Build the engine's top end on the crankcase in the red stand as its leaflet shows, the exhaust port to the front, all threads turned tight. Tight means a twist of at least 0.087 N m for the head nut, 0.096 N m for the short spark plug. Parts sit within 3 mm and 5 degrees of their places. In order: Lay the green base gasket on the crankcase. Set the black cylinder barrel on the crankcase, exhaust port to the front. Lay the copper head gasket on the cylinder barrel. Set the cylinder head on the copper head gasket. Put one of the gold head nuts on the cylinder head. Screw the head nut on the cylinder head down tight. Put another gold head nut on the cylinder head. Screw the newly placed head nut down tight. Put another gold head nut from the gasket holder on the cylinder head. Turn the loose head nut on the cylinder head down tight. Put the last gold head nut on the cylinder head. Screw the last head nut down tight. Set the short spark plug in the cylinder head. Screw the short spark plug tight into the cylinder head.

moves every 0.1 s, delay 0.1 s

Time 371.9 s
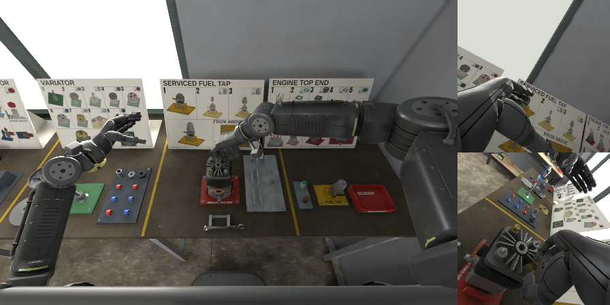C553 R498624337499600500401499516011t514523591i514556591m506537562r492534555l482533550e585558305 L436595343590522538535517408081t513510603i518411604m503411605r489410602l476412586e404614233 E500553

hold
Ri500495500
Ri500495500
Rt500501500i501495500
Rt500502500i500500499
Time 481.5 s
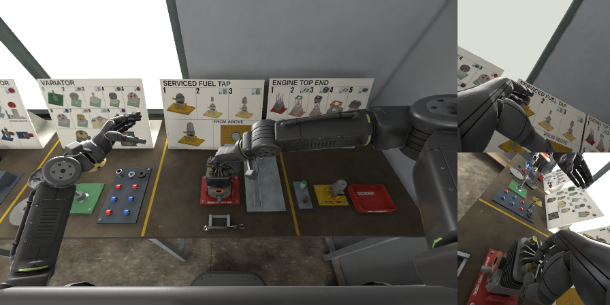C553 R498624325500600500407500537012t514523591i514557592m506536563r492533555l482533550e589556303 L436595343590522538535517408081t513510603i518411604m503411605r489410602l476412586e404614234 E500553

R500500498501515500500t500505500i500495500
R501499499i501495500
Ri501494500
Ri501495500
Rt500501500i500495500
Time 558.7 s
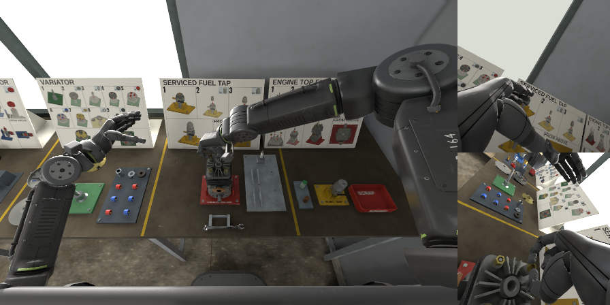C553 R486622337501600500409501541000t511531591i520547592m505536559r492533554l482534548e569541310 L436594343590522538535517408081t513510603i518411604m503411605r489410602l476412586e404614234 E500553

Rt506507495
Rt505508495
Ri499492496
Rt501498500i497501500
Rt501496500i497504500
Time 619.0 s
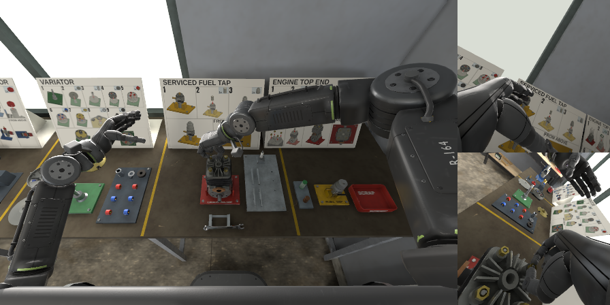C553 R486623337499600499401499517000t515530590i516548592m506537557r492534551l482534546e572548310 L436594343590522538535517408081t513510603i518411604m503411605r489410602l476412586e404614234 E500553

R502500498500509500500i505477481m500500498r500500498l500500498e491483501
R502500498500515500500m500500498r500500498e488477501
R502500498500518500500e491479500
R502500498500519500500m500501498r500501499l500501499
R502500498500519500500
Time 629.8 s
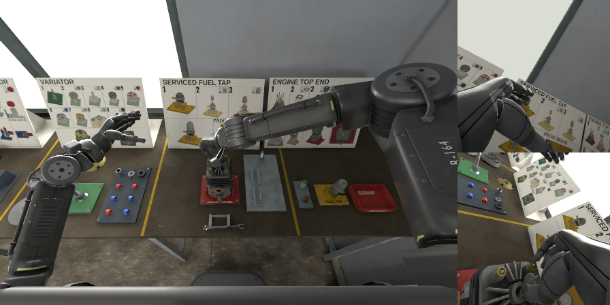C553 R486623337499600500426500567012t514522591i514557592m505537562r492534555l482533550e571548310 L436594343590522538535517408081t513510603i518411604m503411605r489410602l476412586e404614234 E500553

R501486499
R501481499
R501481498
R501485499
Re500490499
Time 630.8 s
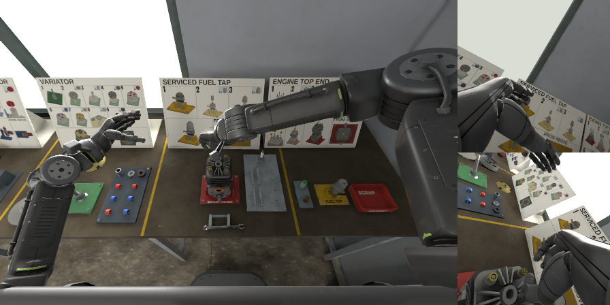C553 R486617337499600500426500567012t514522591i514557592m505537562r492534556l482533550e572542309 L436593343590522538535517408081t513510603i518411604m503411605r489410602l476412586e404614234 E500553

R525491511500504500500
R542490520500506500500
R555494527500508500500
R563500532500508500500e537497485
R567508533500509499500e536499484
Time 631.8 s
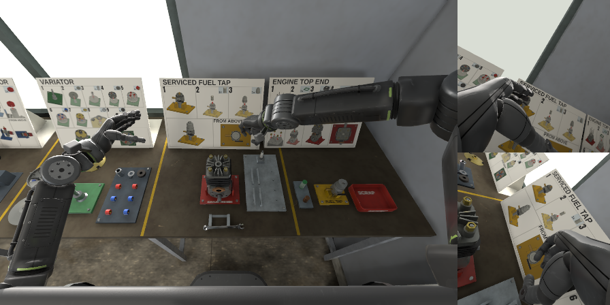C553 R522623356499600499439500579015t514520591i514558592m505537562r492534556l482533550e592544301 L436594343590522538535517408081t513510603i518411604m503411605r489410602l476412586e403614234 E500553

R551547525501509499500e510537495
R542545519501508499500e505535497
R530541513500507499500
R517528507
hold
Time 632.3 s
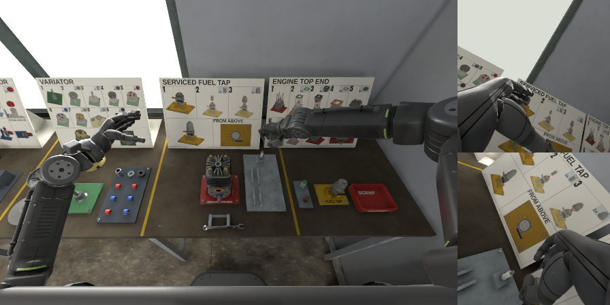C553 R537638364500600499447501585015t514520591i514558592m505537562r492534556l482533550e595554300 L436594343590522538535517408081t513510603i518411604m503411605r489410602l476412586e403614234 E500553

R502506500501501500500
hold
hold
hold
hold
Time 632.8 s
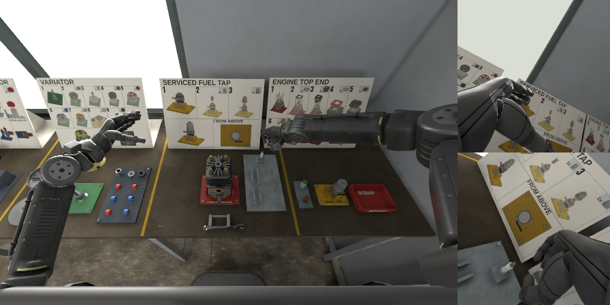C553 R539643365500600500449500586015t514520591i514558592m505537562r492534556l482533550e595558300 L436594343590522538535517408081t513510603i518411604m503411605r489410602l476412586e404614234 E500553

R494507498
R488514497
R486519496
R488519496
R492517497
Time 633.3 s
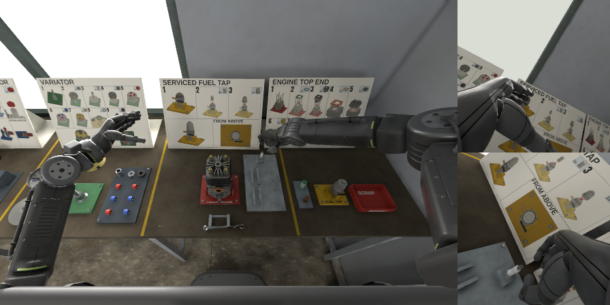C553 R536647365500600500449500586015t514520591i514558592m505537562r492534556l482533550e593560300 L436594343590522538535517408081t513510603i518411604m503411605r489410602l476412586e404614234 E500553

R496516498
R498515498
R500514499
R500510499
R500506499
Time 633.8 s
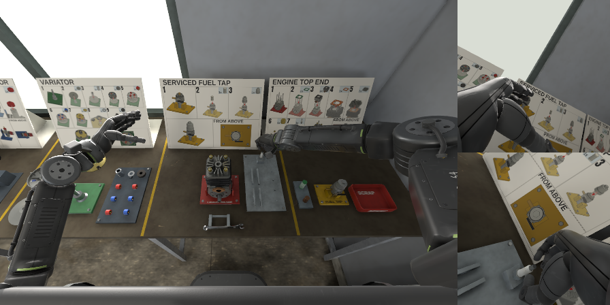C553 R535653364500600500449500586015t514520591i514558592m505537562r492534556l482533550e590565301 L436594343590522538535517408081t513510603i518411604m503411605r489410602l476412586e403614234 E500553

hold
Rt500503500i500497500
Rt501505500i501495500
hold
Ri500495500
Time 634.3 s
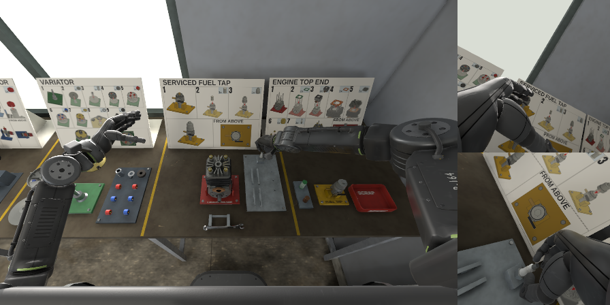C553 R535654364500600500449500586009t514524591i515554592m505537562r492534556l482533550e590567301 L436594343590522538535517408081t513510603i518411604m503411605r489410602l476412586e404614234 E500553

Rt500502500i500495500
Ri500495500
Rt500502500i501495500
Rt500503500i501495500
Rt500503500i501495500
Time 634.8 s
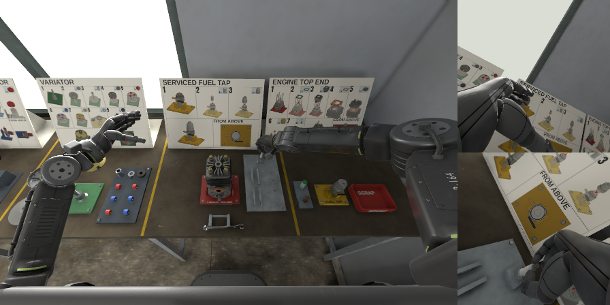C553 R535654364500600500449500586003t515527591i516548592m505537562r492534556l482533550e590567301 L436594343590522538535517408081t513510603i518411604m503411605r489410602l476412586e404614234 E500553

Rt500501499i500499499
Rt500503497i500497497m500500498r500500498l500500499
Rm500500497l500500498
Rt501505498i501495498r500500497
Rm500500497l501500498
Rr500500498l501501498
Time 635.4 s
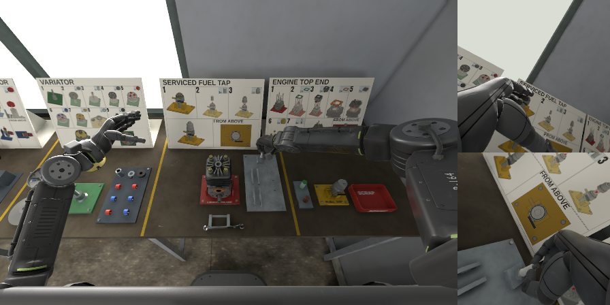C553 R535654364500600500449500586002t515527590i516546592m505537559r492534553l482533548e590567301 L436594343590522538535517408081t513510603i518411604m503411605r489410602l476412586e404614234 E500553

Rm500500497r500500498
Rr500500498l500500498
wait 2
R500495499m500500499r500501499l500501499
R500491499
R500487499
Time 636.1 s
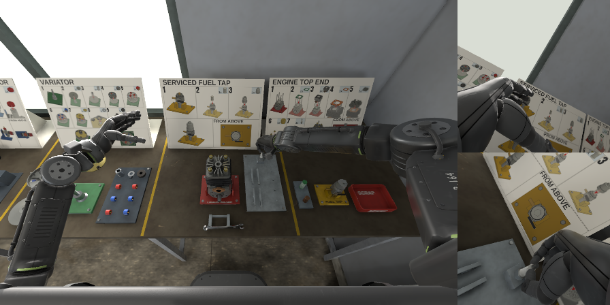C553 R535654364500600500449500586002t515528591i516546592m505537555r492534550l482534545e590567301 L436594343590522538535517408081t513510603i518411604m503411605r489410602l476412586e404614234 E500553

R500484498
R500477498r499501499
R498469497e505478501
R492458492500497500500
R484449487500495500500
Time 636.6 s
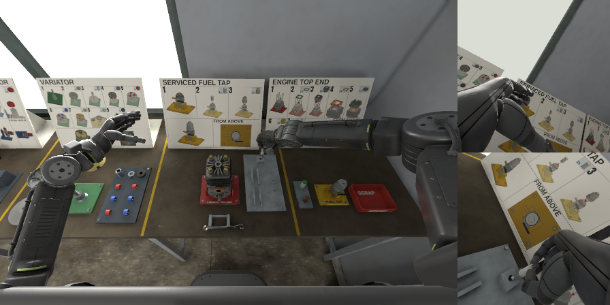C553 R534646364500600500449500586002t515528590i516546592m505537555r491535549l482534545e592563300 L436594343590522538535517408081t513510603i518411604m503411605r489410602l476412586e403614234 E500553

R476443481500492500500
R472440477500491500500
R469439475500490500500e501463499
R467440474499490500500e497462500
R464443471499489500500
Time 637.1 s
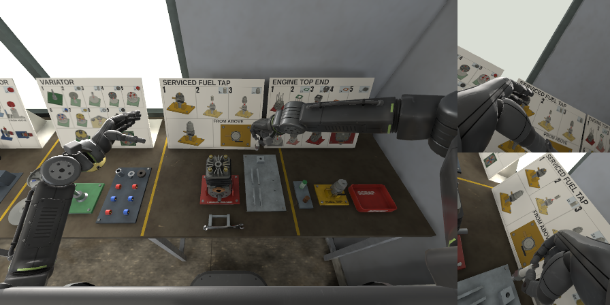C553 R525624357500600501441499581002t515528590i516546592m505537555r491535549l482534545e595550300 L436594343590522538535517408081t513510603i518411604m503411605r489410602l476412586e404614234 E500553

R460449468499488500500
R454459464499488500500
R449470461499489500500
R445482458499490500500e473488513
R445492458500490500500e469494515
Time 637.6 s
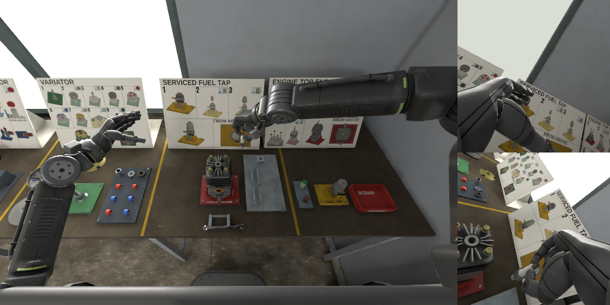C553 R509608345500600500430500571002t515528590i516546592m505537555r491535549l482534545e592539301 L436594343590522538535517408081t513510603i518411604m503411605r489410602l476412586e403614234 E500553

R450498461500491500500e468498515
R458500467500493500500e471501513
R472500478500495501500e479502509
R485500487
hold
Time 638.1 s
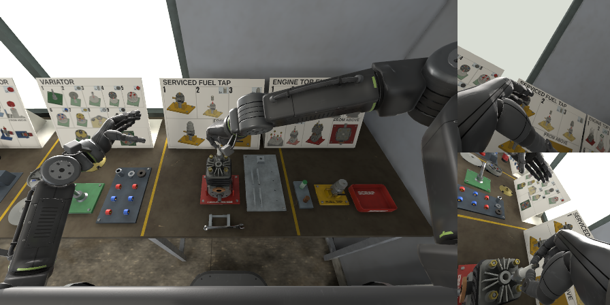C553 R492607333501600500423500564002t515528590i516546592m505537555r491535549l482534545e581537306 L436594343590522538535517408081t513510603i518411604m503411605r489410602l476412586e404614234 E500553

hold
hold
hold
R501504499
R502509499
R502512499
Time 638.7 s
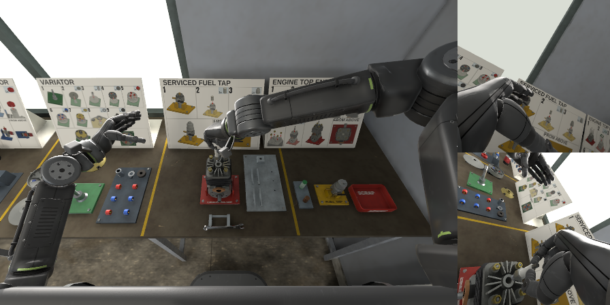C553 R491607332500600500423500563002t515528590i516546592m505537555r491535549l482534545e580538306 L436594343590522538535517408081t513510603i518411604m503411605r489410602l476412586e404614234 E500553

R502511499
R501507499
hold
hold
hold
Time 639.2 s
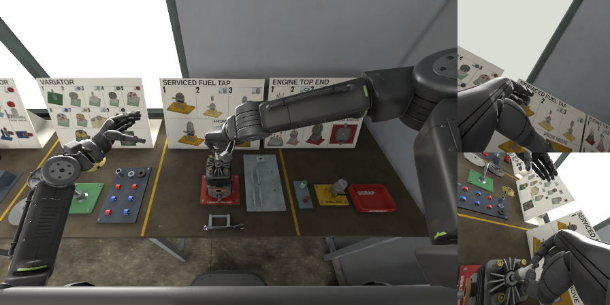C553 R491611332500600500423500563002t515528590i516546592m505537555r491535549l482534545e580541307 L436594343590522538535517408081t513510603i518411604m503411605r489410602l476412586e404614234 E500553

hold
R501501499
R501503499
R501505499
R501506499
R501506499
R501506499
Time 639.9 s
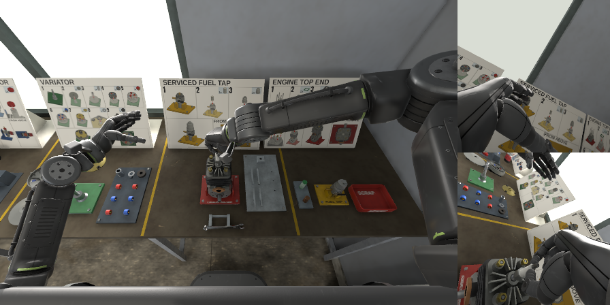C553 R491612332500600500423500563002t515528590i516546592m505537555r491535549l482534545e580542307 L436594343590522538535517408081t513510603i518411604m503411605r489410602l476412586e404614234 E500553

hold
hold
R501500499500501500500
Rt500505499
hold
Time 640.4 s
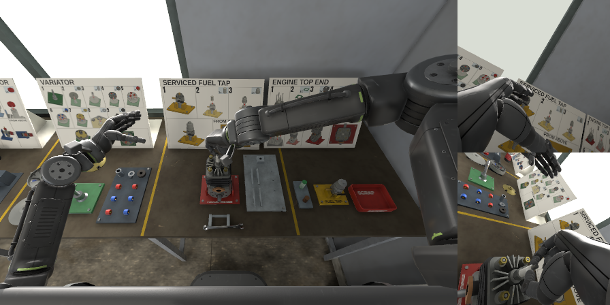C553 R491614332500600500423500563002t515526591i516545592m505537555r491535549l482534545e579543307 L436594343590522538535517408081t513510603i518411604m503411605r489410602l476412586e403614234 E500553

Rt501505498
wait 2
Rt500503499i500499499
Rt499500500i500499500
Rt500499500i500501500
Rt500498500i500502500
Rt500498500i500503500
Rt500497500i500503500
Rt499495500i499508500m500500503r500500502l500500501
Rt499497499m500500505r500500503
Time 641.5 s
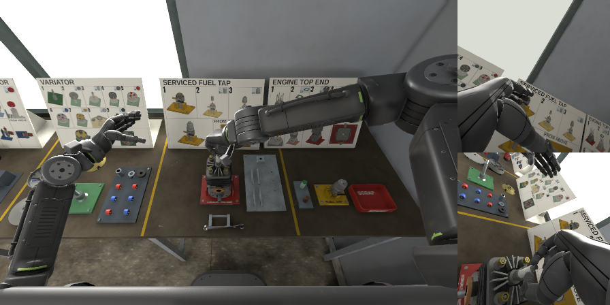C553 R491614332500600500423500564007t515523591i516548592m505537555r491535549l482534545e579543307 L436594343590522538535517408081t513510603i518411604m503411605r489410602l476412586e404614234 E500553

Rt500501499i499505500m500500505r500500503l501498503
Rt500504500m500500504r500500503l501498503
R502501498t500504500
R503503496m500500502r500500502
R503503495l500500501
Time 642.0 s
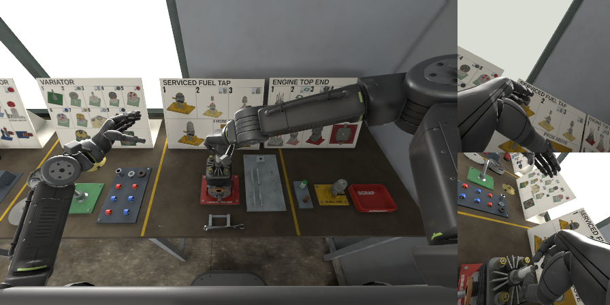C553 R491614332500600500423500564010t514523591i515555592m505537561r491535553l482532548e580543307 L436594343590522538535517408081t513510603i518411604m503411605r489410602l476412586e404614234 E500553

R503502495l500500501
Rr500499501l500500501
Rl500500501
hold
hold
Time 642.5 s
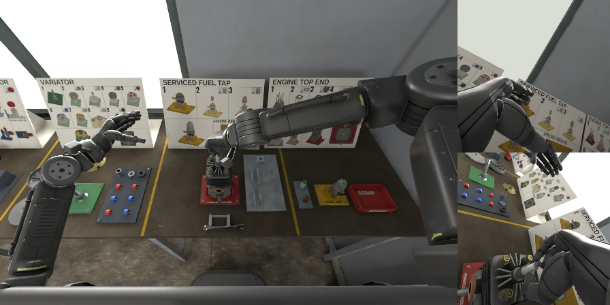C553 R492615331500600500423500564009t514524591i515555592m505537562r491534555l482532550e580544307 L436594343590522538535517408081t513510603i518411604m503411605r489410602l476412586e404614234 E500553

Rt500504500i500495500
hold
Rt500504500i500495500
Ri500495500
Ri501495500
Rt500502500i500500499
Rt500500499i500498498
Rt501503497i501495497m500500498r500500498l500501499
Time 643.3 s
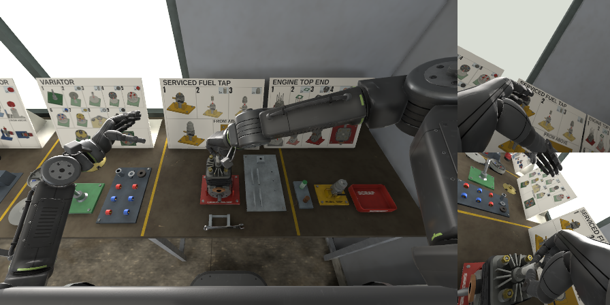C553 R492615331500600500423500564002t514529591i515549592m505537562r491534555l482532550e580544307 L436594343590522538535517408081t513510603i518411604m503411605r489410602l476412586e404614234 E500553

Rt501505497i501493497m500500497l501500498
Rr500500498l501500498
Rt500506498i501493497m500500497r500500498l501501498
Rr500500498l501500498
Rm500500497r500500498l500500498
Rt501505497r500500498l500500498
hold
Rm500500498r500500498l500500498
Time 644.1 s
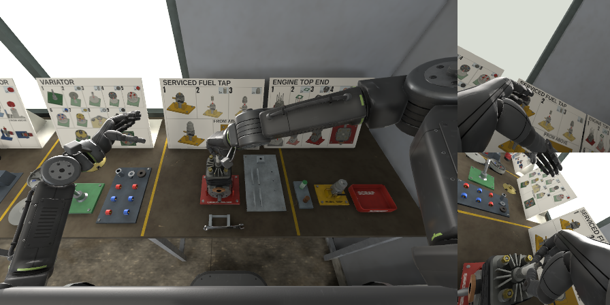C553 R492615331500600500423500564001t515529590i515548592m505537556r492534550l482533545e580544307 L436594343590522538535517408081t513510603i518411604m503411605r489410602l476412586e404614234 E500553

hold
hold
Rt501505498m500501498r500501498l500501499
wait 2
Rt501503498i501497498m500499502r500499502l500499501
Rt500497500i500504500m500499503r500499503l500499502
Rt499497500i501505500m500499503
Rt496497500i504503500m500500502r500500502l501500502
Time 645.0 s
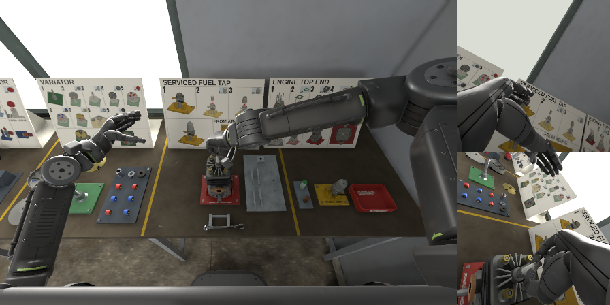C553 R492615331500600500423500564004t515527590i516551592m505537556r492534550l482533545e580544307 L436594343590522538535517408081t513510603i518411604m503411605r489410602l476412586e404614234 E500553

Rt493500500i507500500m500500502r500500502
Rt491502500i507497500l501500502
Rt494504500i504496500m500500502
Rt499505499i500494499r500500501
Rt505508498i496492497
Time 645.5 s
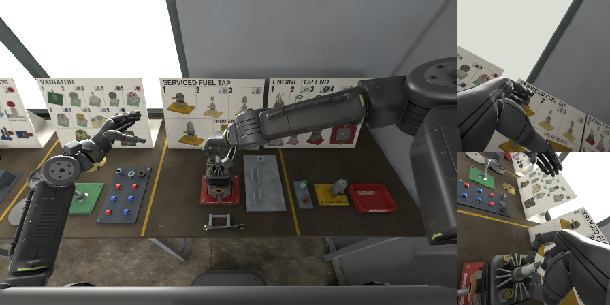C553 R492615331500600500423500564001t505529590i524549592m505537558r492534552l482533547e580544307 L436594343590522538535517408081t513510603i518411604m503411605r489410602l476412586e404614234 E500553

Rt507509497i495491496r500500501
Rt507505499m500500501
R501500499i496494497l500500501
Rt507505497
Rt507506497r500500501
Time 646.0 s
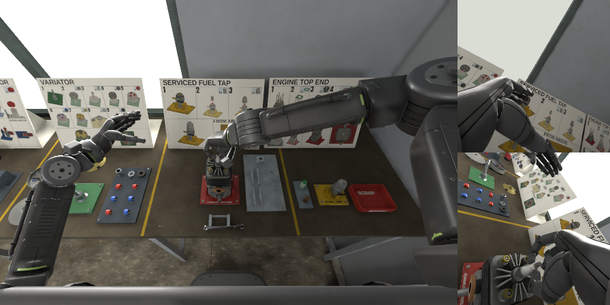C553 R492615331500600500423500564000t508531590i521546592m505537560r492534553l482533548e580544307 L436594343590522538535517408081t513510603i518411604m503411605r489410602l476412586e404614234 E500553

Rt507507496
Ri498493496
Rt506508496
Rt506508496
hold
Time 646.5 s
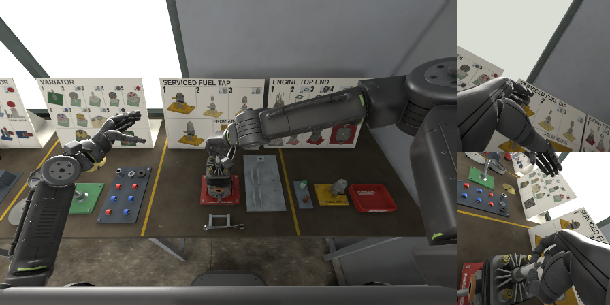C553 R492615331500600500423500564000t513530590i518548593m505537560r492534554l482533548e580544307 L436594343590522538535517408081t513510603i518411604m503411605r489410602l476412586e404614234 E500553

Rt502498499i497501499
Rt502496499i497504499
Ri498505499
Rt498498500i502503500
Rt494500500i506500500
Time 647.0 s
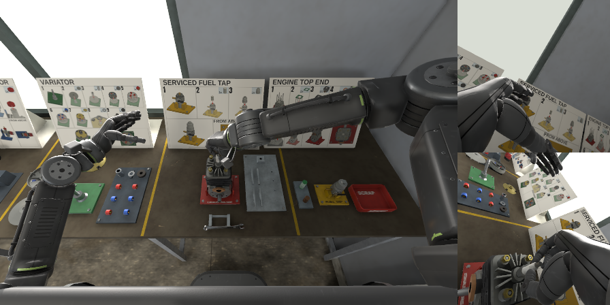C553 R492615331500600500423500564005t515527589i515552591m505537560r492534554l482533548e580544307 L436594343590522538535517408081t513510603i518411604m503411605r489410602l476412586e404614234 E500553

Rt490502500i508497500
Rt491503500i506496500
Rt496504500i502495500
Rt503507499i498493498
Rt507509498i495491497
